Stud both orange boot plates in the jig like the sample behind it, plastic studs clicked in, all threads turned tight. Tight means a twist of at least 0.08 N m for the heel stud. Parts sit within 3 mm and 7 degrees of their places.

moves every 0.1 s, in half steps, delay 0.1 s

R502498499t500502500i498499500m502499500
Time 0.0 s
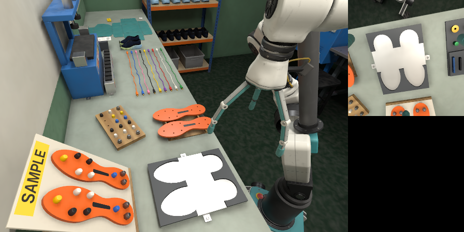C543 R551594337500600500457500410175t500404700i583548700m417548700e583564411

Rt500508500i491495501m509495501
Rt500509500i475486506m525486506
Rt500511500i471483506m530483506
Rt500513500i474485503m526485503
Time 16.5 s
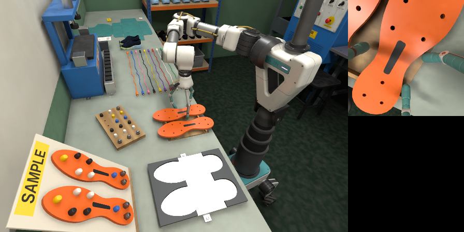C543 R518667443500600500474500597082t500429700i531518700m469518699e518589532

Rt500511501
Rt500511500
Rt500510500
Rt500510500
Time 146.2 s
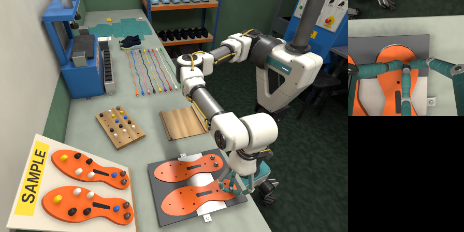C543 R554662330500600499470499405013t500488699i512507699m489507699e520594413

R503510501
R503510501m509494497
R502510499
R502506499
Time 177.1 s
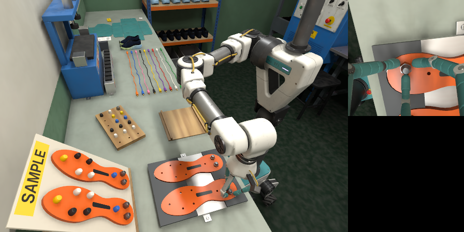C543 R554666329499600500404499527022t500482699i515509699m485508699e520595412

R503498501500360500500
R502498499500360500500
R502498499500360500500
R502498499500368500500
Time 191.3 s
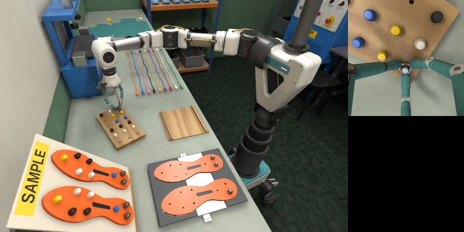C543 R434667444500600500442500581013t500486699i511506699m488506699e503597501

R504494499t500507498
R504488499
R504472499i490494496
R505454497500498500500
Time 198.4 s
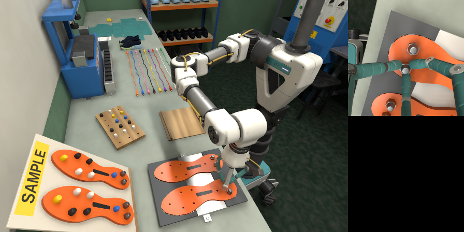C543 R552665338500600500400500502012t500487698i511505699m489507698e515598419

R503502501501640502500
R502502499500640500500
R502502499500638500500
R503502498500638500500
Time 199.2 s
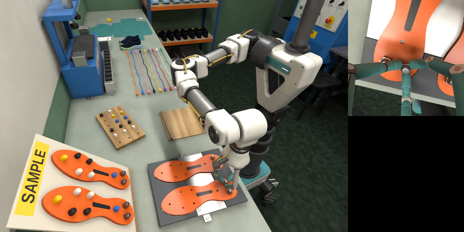C543 R552665338500600500509500600012t500487698i511505699m489507699e516601419

R502504499500638500500
R502504499500638500500
R502502499501640502500e503520498
R502502499501640502500
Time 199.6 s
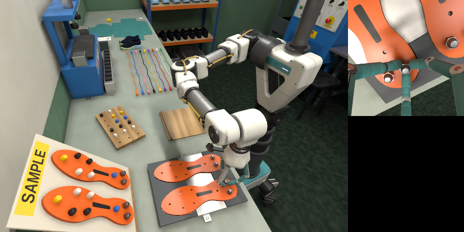C543 R552665338500600500579500561012t500487698i511505699m489507699e516602419

R502504499500640500500
R502504499500638500500
R500504500500638500500
R500504500502638499500
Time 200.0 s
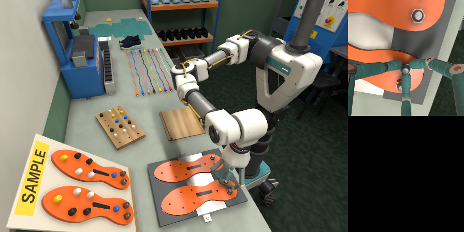C543 R552665338500600500599500484012t500487698i511505699m489507699e516605419

R500504500500632500500
R500504500500594500500
R500502500501550502500i483492493
hold
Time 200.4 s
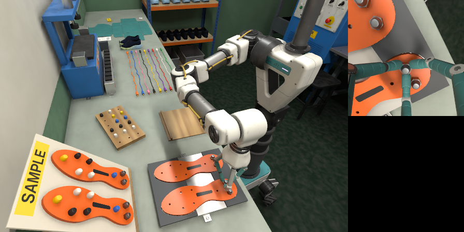C543 R552665338500600499567499426012t500487698i511506699m489507699e517607419

hold
R500504500500502500500
hold
R502498499500500500500
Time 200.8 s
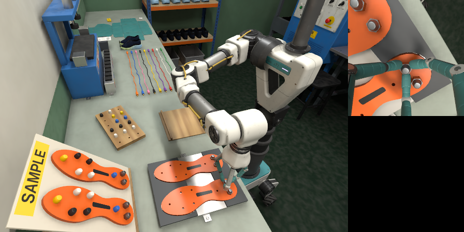C543 R552665338500600500564500423012t500487698i511506699m489507699e517607418

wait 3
Rt500510497i485493494m513490494
Rt500504499i494497498m505496498
Rt500499500i501500500m500501500
Rt500499500i501501500m499501500
Rt500498500i501501500m499501500
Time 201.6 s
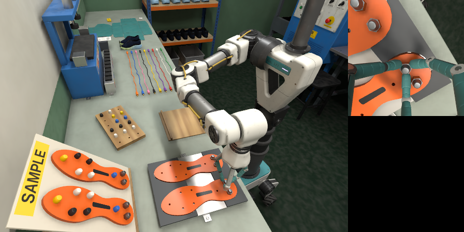C543 R552665338500600500564500423016t500485699i512507699m488508699e517607418

Ri501501500m499500500
hold
Rt500501500
Rt500499500i502501500m498501500
R503494501500488500500
R503490501500472500500
R501490502500434500500
R502494499500398500500t500499501
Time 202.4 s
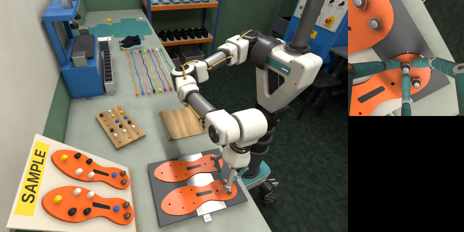C543 R552665338500600500569500427021t500483699i515508699m485509699e517607418

R502496499500370500500
R502498499500360500500m499500500
R502498499500356500500
R503500501500356500500
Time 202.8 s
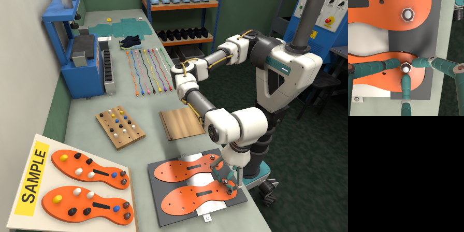C543 R552664338500600500599500486022t500482700i515508699m485509699e516604419

R502498499500356500500
R503498501498356501500
R504498499498356501500
R504498499500356500500
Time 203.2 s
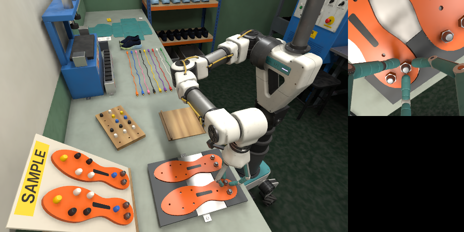C543 R551664338500600500575500566022t500482700i515508699m484509699e516602419

R502498499500356500500
R502498499500356500500
R502498499500354500500
R503498501500354500500
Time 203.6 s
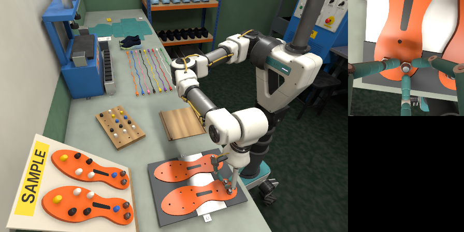C543 R552664338500600500499500600022t500482700i515508699m484509699e516600419

R502498499500356500500e500502500
R503500501500356500500
R503500501500356500500
R503500501500358500500
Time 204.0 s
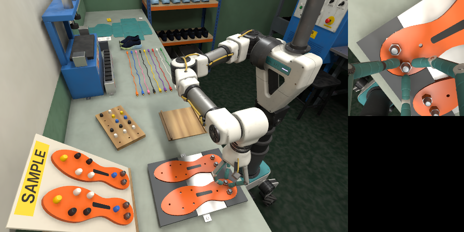C543 R551664338500600500423500564022t500482700i515508699m484509699e516599419

R502502499500378500500
R502508499500408500500
R502508499500444500500
hold
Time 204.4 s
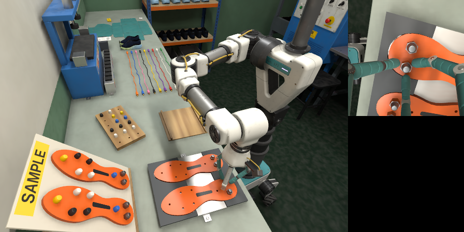C543 R552665338500600500400500495022t500482700i515508699m484509699e515598419

hold
hold
hold
Rt500505500i496498500m503498500
R503496498m508496500
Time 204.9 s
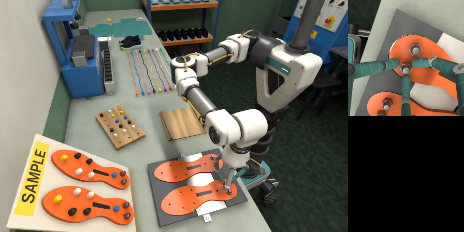C543 R551665338500600500401500484022t500482700i515508699m484509699e515598419

Rt500506500i496498500m503498500
R504496499500508500500t500501500i499499500
R503498501500546500500t500506497i492495497m506497497
R503498501500592500500t500511496i486492494m513492495
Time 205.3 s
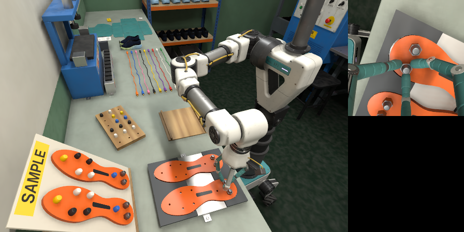C543 R552665338500600500401500485016t500486700i513507700m487507700e515598419

R502498499500626500500t500514495i481490492m517490493
R502498499500640500500
R502498499500644500500
R503500501500644500500
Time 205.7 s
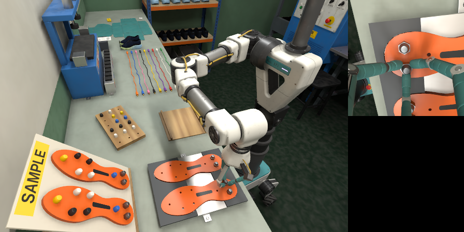C543 R552665338500600500411500546012t500488699i512506699m489507699e515599419

R503500501501644502500e502514499
R503498501501642502500
R503498498500642500500
R503496498500644500500
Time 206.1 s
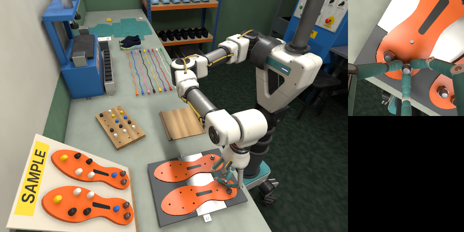C543 R552665338500600500476500597012t500488699i512506699m489507699e516601419

R502498499500644500500
R503498501501644502500
R503500501501644502500
R503498501500636500500i481491492m515489493e503520501
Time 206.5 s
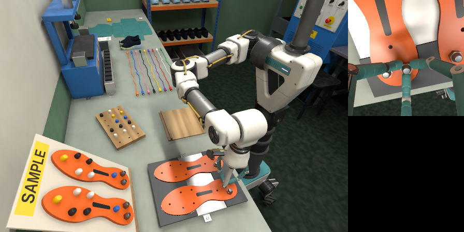C543 R552665338500600500558500582012t500488699i512506699m489507699e516602419

R503498501500596500500
R502498499500550500500
hold
hold
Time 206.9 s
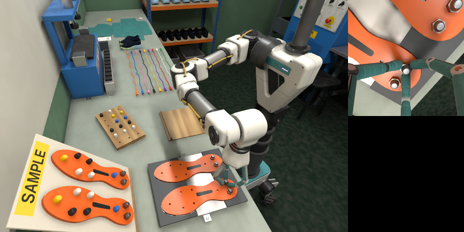C543 R552665338500600500595500532012t500488699i511507699m489506699e516604419

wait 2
Rt500509497i487493495m512493495
Rt500503499i496498499m504498499
Rt500499500i501500500m499500500
Rt500499500i501501500m499500500
Rt500498500i501501500m499501500
Rt500498500i501501500m498501500
Ri501501500
Rt500498500i501501500
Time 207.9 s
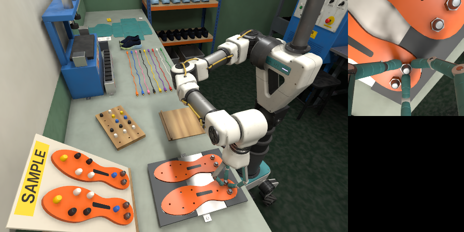C543 R552665338500600500595500531019t500485699i513509700m486508699e516604418

Ri501500500
Ri501500500
R503498501500498500500t500499500i501500500m499501500
R503492501500484500500
R503486501500464500500
R502486499500426500500
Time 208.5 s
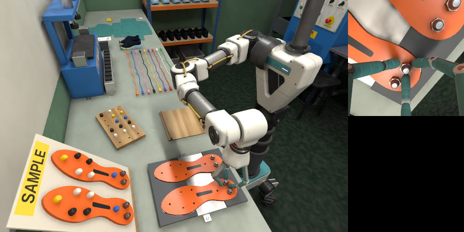C543 R552665338500600500594500533022t500482699i515509700m484509699e516604419

R502490499500392500500
R502496499500368500500
R502498499500360500500
R504498499500356500500
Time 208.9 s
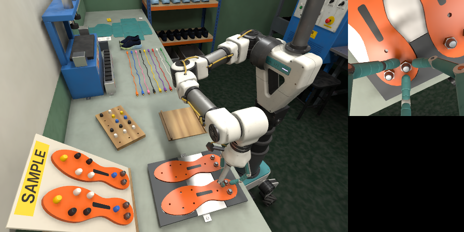C543 R552663338500600500563500578023t500482699i515509700m484509699e516602418

R504498499500356500500
R502498499498356501500
R502498499498356501500
R502498499500356500500
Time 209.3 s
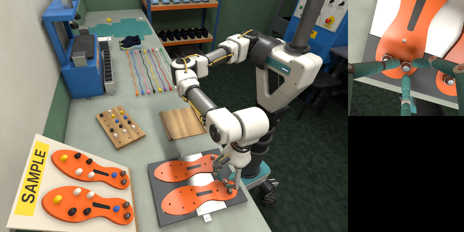C543 R552663338500600500483500598023t500482699i515509700m484509699e516600418

R503498501500354500500
R503500501500354500500
R503500501500356500500
R502498499500356500500
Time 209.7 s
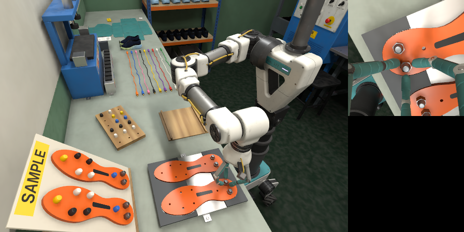C543 R552663338500600500414500551023t500482699i515509700m484509699e515598419

R502498499500356500500
R502498499500356500500
R503498501500356500500e500504500
R502498499500356500500
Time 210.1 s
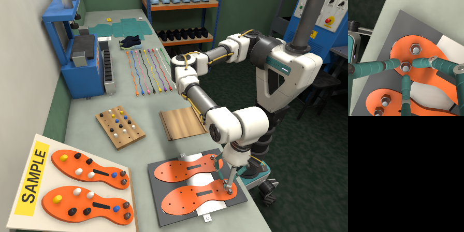C543 R552663338500600500405500468023t500482699i515509700m484509699e515597419

R503500498500360500500
R502504499500384500500
R503510501500414500500
R503508501500450500500
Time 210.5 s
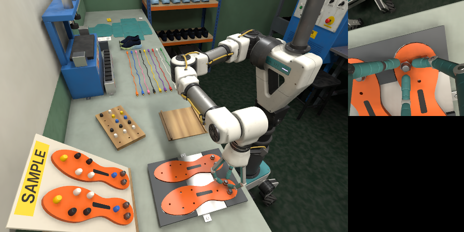C543 R552664338500600500459500409023t500482699i515509700m484509699e515597419

hold
hold
hold
hold
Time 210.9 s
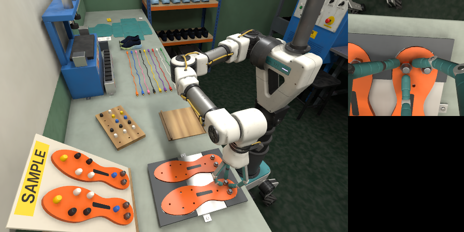C543 R552665338500600500480500402023t500482699i515509700m484509699e515597419

R502500499t500504500i496497500m504498500
hold
Rt500504500i495497500m504498500
Rt500500501i499500500m504498500
Rm504498500
Rt500505498i493496497m505497498
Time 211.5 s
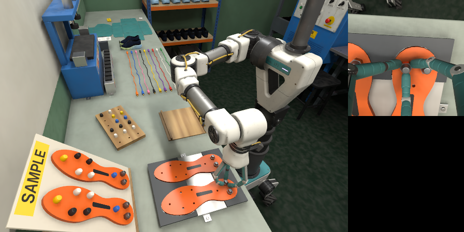C543 R552665338500600500479500402015t500485700i513507700m489507700e515597419

Rt500510496i487492495m510494495
Rt500510496i486492495m512493495
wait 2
R504498499501524502500
R504498499501568502500
R504498499500610500500
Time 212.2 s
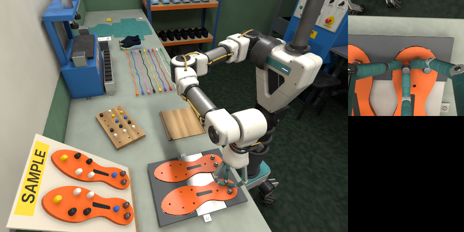C543 R552665338500600500473500404013t500487699i511506700m489507699e515597419

R502498499500632500500
R502498499500638500500
R502498499500638500500
R503500501500638500500i485493494m512493495
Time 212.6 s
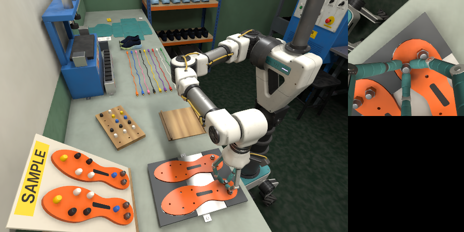C543 R552665338500600500414500449013t500487699i511506700m490506699e515598419

R503500501500640500500i486494495m511493496e500514500
R502500499500640500500t500510497i484493494m513492495
R502498499500640500500t500509497i485493494m512493495
R502498499500638500500t500510497i484491494m514492494
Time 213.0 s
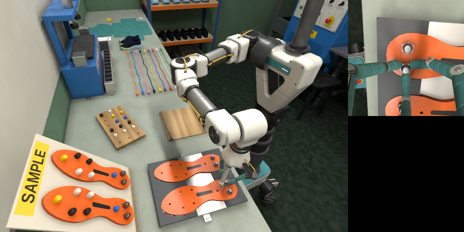C543 R552665338500600500404500529013t500487699i511507699m489506699e515599419

R503498501500638500500t500509497i486493494m513493495
R503498501500640500500t500508498i487493495m512493496
R503498501501640502500t500510497i485492494m513492495
R503498498501640502500t500509497i485493494m512493495
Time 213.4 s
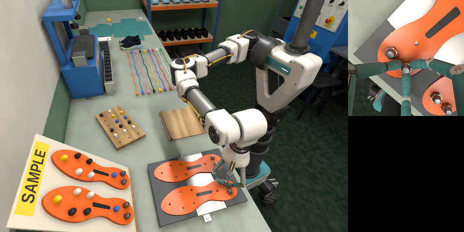C543 R552665338500600500457500590013t500486699i511506699m489506699e515600419

R503500498500638500500t500511497i484492494m514492494e505516497
R503500498500638500500t500512496i482491493m516491493
R502500499500640500500t500510497i484492494m514492494
R502498499500640500500t500511496i482491493m516491493
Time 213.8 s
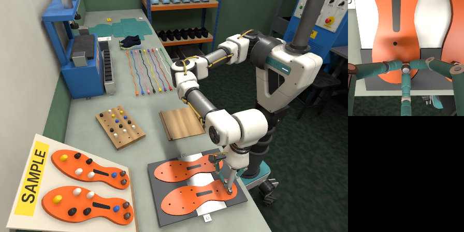C543 R552665338500600500537500593012t500487699i511507699m489506699e516602419

R502498499500640500500t500512496i481490492m517490493
R503498501500638500500
R503500501500638500500
R503500501500638500500
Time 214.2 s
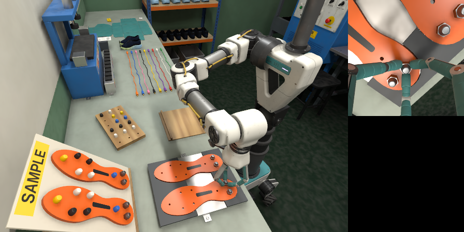C543 R552665338500600500594500535012t500487699i511507699m490506699e516604419

R503500501500640500500t500511496i483491493m515492493e503522498
R502498499502640499500t500509497i485492494m514493494
R502500499502640499500t500508497i485493494m512493495
R502500499502614499500t500510497i483492494m513492495
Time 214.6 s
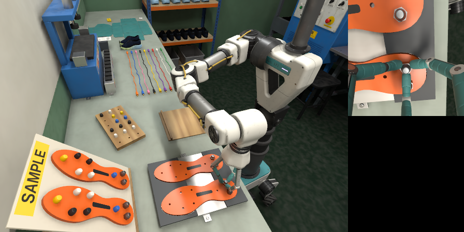C543 R552665338500600500589499455012t500487699i511507699m490507699e517607419

R503498501501570502500t500509497i485493494m512493495
Rt500508498i486493495
hold
hold
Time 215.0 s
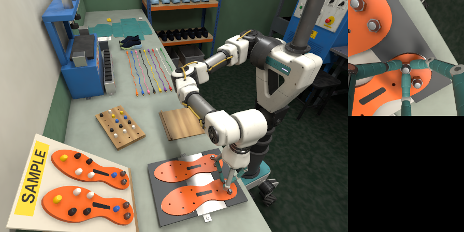C543 R552665338500600500563500423013t500487699i511507699m489506699e517609418

R502500499500500500500
Rt500504499i493497498m506497498
Rt500500499i499500500m500500501
Rt500499500i501500500m499500500
Rt500499500i501501500m499501500
Rt500498500i501501499m498501499
R504498499t500497500i502501500
Rt500498500i502501500
Ri502501500m499501500
Rm499501501
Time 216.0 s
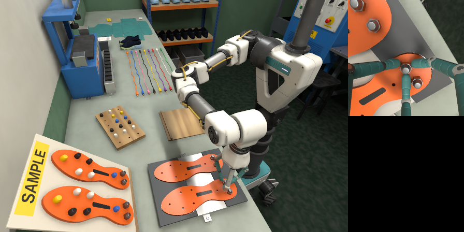C543 R552666338500600500563500423020t500482699i514509700m486508699e517609418

Rm499501501
R502494499500492500500
R502488499500476500500m499500500
R502484499500446500500
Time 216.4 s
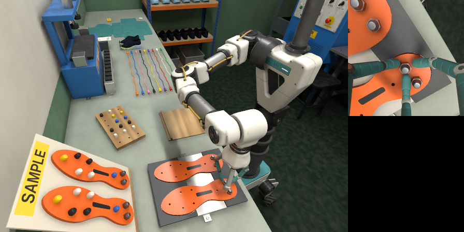C543 R552665338500600500565500424022t500482699i515509699m485509700e517609418

R503488501500408500500
R503494501500378500500
R503498501500362500500
R502498499500356500500
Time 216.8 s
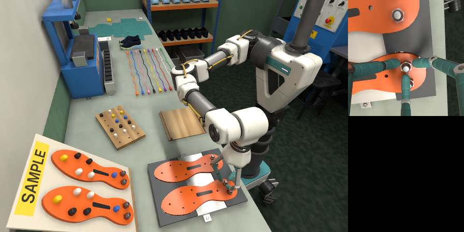C543 R552664338500600500595500469023t500482699i515509699m484509700e517606418

R502498499500356500500
R502500499500356500500
R503500501500356500500
R502498499498356501500
